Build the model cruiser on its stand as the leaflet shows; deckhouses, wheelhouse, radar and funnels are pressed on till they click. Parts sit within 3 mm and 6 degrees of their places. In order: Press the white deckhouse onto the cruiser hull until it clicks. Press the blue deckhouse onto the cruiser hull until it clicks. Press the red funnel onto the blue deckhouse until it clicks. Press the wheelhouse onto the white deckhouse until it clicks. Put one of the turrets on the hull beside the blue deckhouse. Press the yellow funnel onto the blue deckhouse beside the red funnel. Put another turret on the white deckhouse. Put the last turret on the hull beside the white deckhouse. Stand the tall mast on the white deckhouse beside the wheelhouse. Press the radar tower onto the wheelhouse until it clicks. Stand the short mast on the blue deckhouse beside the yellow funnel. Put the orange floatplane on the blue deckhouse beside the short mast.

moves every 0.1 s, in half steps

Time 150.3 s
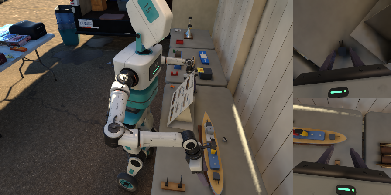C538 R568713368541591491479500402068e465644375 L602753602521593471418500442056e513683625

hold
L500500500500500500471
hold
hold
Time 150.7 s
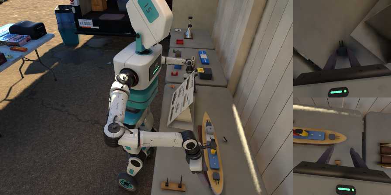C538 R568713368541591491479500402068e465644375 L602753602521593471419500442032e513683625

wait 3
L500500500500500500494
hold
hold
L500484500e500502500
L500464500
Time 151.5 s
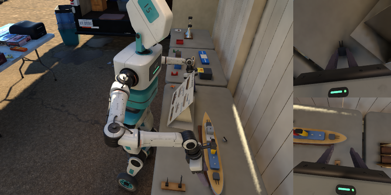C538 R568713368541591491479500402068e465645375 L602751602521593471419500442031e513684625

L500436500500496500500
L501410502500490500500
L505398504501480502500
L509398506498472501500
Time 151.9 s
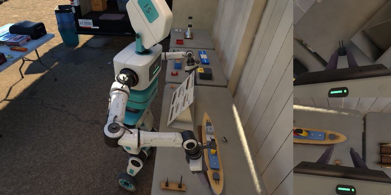C538 R568713368541591491479500402068e465645375 L603731603524593474426501433031e513679629

L513404508498466501500e514490505
L518412512500462500500
L533422518500462500500
L544436520500462500500
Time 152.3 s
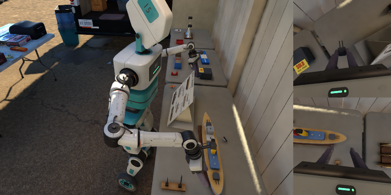C538 R567713368541591491479500402068e465644375 L609712606531593481447500415031e517676630

L549464497500462500500
L546490464500462500500
L530498436500462500500
L513500419499462498500
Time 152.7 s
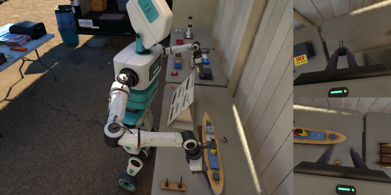C538 R568713368541591491479500402068e465644375 L616709599534594490471500404031e527671631

L502500414499462498500
L495500415497462500500
L493500419497462500500
L493500421498464501500e565488478
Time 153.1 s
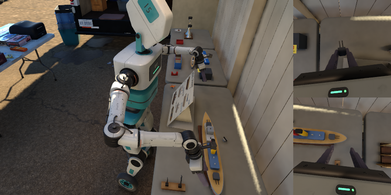C538 R568713368541591491479500402068e465644375 L616709579536593502503501400031e538665631

L491500423498464501500e569522455
L489502419497464500500e568544436
L488502415497464500500e571540427
L490500414498462501500e576524421
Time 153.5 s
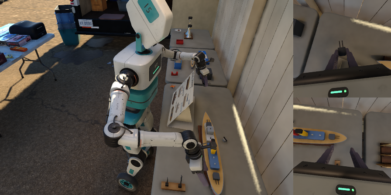C538 R568713368541591491479500402068e465645375 L613709561534593511530500405031e554672618

L491500415498462501500e575510416
L490498414500462500500e573494420
L487500413500462500500e574466425
L487500413498462501500e572446426
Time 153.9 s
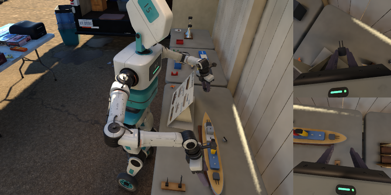C538 R568712368541591491479500402068e465644375 L611709544530593520554500416031e571670600

L486500416498462501500e564444422
L488500418499462498500e552452415
L488500415499462498500e542460411
L487502413498462501500e533464405
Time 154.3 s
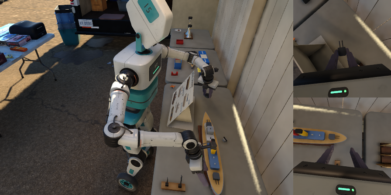C538 R568713368541591491479500402068e465644375 L608709523523593529578500438031e583659580

L485504415498462501500e524464406
L485506415497462500500e517460407
L487512413497462500500e508462405
L487518413498462501500e500460404
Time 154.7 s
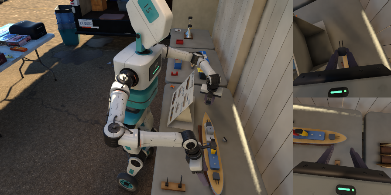C538 R568712368541591491479500402068e465645375 L605712504513593534593501463031e587651559

L486530416499464498500e491466403
L488544415499466498500e479494402
L491558433497476500500e475518422
L494566457497486500500
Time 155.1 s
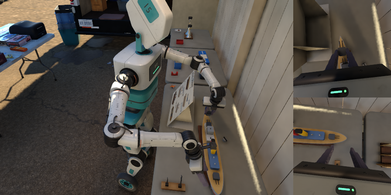C538 R567713368541591491479500402068e465644375 L603720489505593536599501483031e583648538

L498556480499494498500
L500538493
L500520497
hold
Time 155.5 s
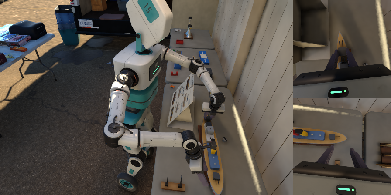C538 R568713368541591491479500402068e465644375 L603729486505593536599500486031e580653534

hold
hold
L500502503
L500504503498498501500
L500508503
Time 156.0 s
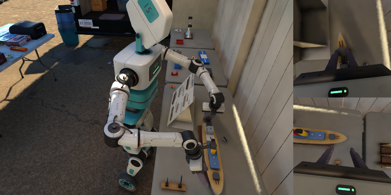C538 R568713368541591491479500402068e465644375 L603730487504593535599500487031e580653534

L500508503
L501508502
L500508500
L499510498
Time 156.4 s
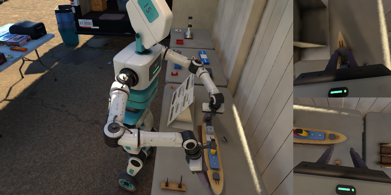C538 R567713368541591491479500402068e465644375 L603731487504593535599500487031e580654534

L499514498
L500500500
hold
hold
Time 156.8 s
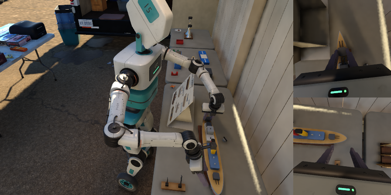C538 R568713368541591491479500402068e465644375 L603731487504593535599500487031e580654535

hold
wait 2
L500498500
L498496501502500499500
hold
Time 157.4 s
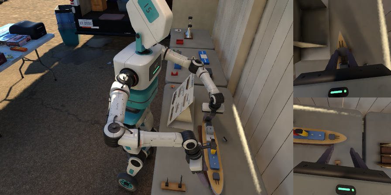C538 R568713368541591491479500402068e465644375 L602731487504593536599500487031e580654535

L500498500
hold
hold
hold
L499502496
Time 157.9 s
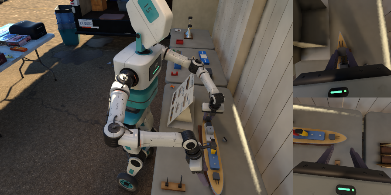C538 R568713368541591491479500402068e465644375 L602730487505593536599500487031e580653534

L501504492498502501500
L500506493
L500508497
L500510500
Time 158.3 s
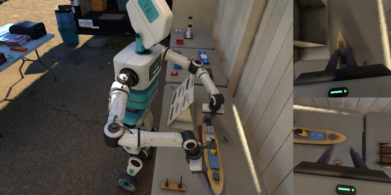C538 R568713368541591491479500402068e465644375 L602732486504594535599501486031e580654533

L500510500
L500510500
L500510500
hold
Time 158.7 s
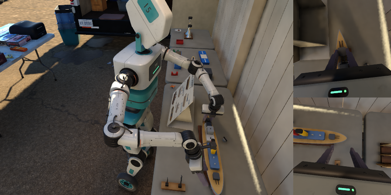C538 R567712368542591491479500402068e465644375 L602733486505593536599500486031e579655533

L500500500
hold
hold
hold
hold
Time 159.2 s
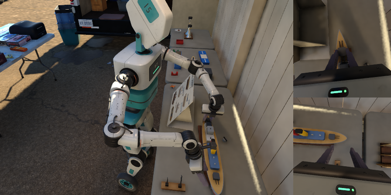C538 R568713368541591491479500402068e465644375 L602733486505593535599500486031e579654533

hold
L500502500500500500517
hold
hold
hold
